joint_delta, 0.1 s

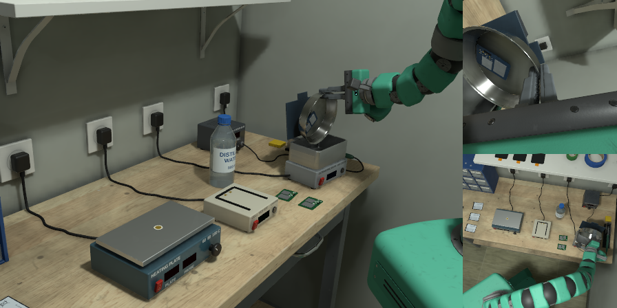R joints 16 16 0 27 117 21 -62, 741 38 1093, 76 60 -24, 26 6 96, 5. Torso joints 431. Camera -471 521 1402, 91 -18 -36, -17 -98 5

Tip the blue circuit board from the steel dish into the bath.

R518508501487438504629495
